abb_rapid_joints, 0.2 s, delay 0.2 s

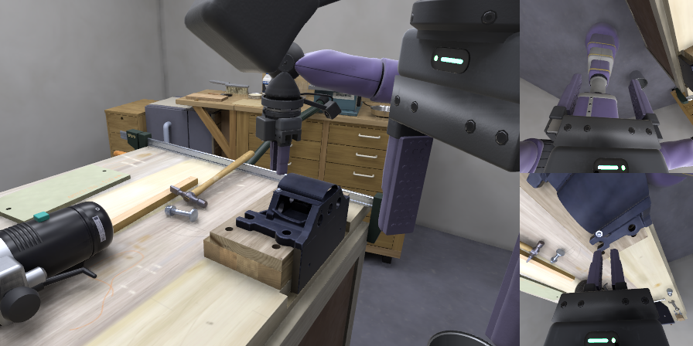R joints 15 81 -1 76 79 -99 150, 274 -480 1081, 0 0 -100, -28 96 0, 11. L joints 103 12 -71 88 -80 112 -100, 328 -14 1221, 0 0 -100, 0 -100 0, 68. Torso joints 479. Camera 442 103 1313, -21 -90 -38, -98 21 3
T_ROB_R: MoveAbsJ [14.5,81.5,-0.8,76.1,78.9,-98.8,150.1], vmax, fine, tool0;
T_ROB_R: g_MoveTo 11.5;
T_ROB_L: MoveAbsJ [102.9,11.6,-70.5,88.0,-79.6,111.6,-99.7], vmax, fine, tool0;
T_ROB_L: g_MoveTo 68.0;
Set_torso [479.3];

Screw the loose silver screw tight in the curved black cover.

T_ROB_R: MoveAbsJ [8.6,84.5,9.5,84.1,82.9,-105.1,157.5], vmax, fine, tool0;
T_ROB_R: g_MoveTo 68.0;
T_ROB_L: MoveAbsJ [102.9,11.5,-70.5,87.9,-79.6,111.6,-99.8], vmax, fine, tool0;
